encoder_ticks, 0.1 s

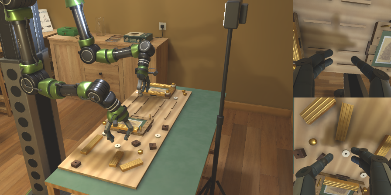R joints 10 -5 104 20 -65 149, 493 -262 899, -1 1 -100, -95 -31 1, 41, tips 0 -30 146, 12 29 147, -12 29 147. L joints -1 5 100 41 -104 96, 486 142 940, 0 0 -100, -10 -100 0, 42, tips 0 30 145, 12 -30 146, -12 -29 146. Torso joints 741. Camera 888 -1212 1572, -25 87 -43, 96 27 -1
2167,1996,3229,2276,1312,3741,41,0,-30,146,12,29,147,-12,29,147,2036,2103,3186,2519,865,3141,42,0,30,145,12,-30,146,-12,-29,146,741

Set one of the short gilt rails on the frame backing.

2199,2009,3185,2155,1396,3924,41,0,-29,145,12,28,147,-12,29,147,2036,2103,3185,2519,866,3141,43,0,30,145,12,-29,147,-12,-29,147,741
